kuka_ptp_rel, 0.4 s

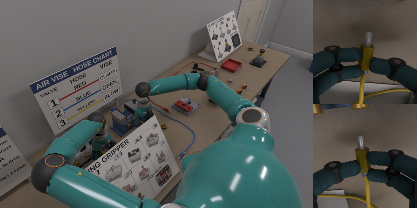R joints 90 51 -66 93 -96 90 -25, 521 -133 60, 3 1 -100, -7 -100 -1, 6, tips 0 -13 130, 12 11 131, -12 9 131. L joints 115 51 -103 93 -75 68 -27, 519 122 57, 1 1 -100, 4 -100 -1, 7, tips 0 13 128, 12 -12 130, -12 -10 130. Torso joints 447. Base. Camera -28 376 884, 50 -55 -67, -74 -67 -1

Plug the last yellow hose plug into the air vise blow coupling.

R: PTP_REL {A1 -1.38, A2 -1.51, A3 -1.06, A4 -2.84, A5 -1.33, A6 -1.69, A7 -1.77}
R: GRIP(0.0)
L: PTP_REL {A1 -1.63, A2 -1.82, A3 -1.56, A4 -2.42, A5 -0.39, A6 -2.18, A7 -1.06}
L: GRIP(0.0)
SET_torso({t1 0.8})
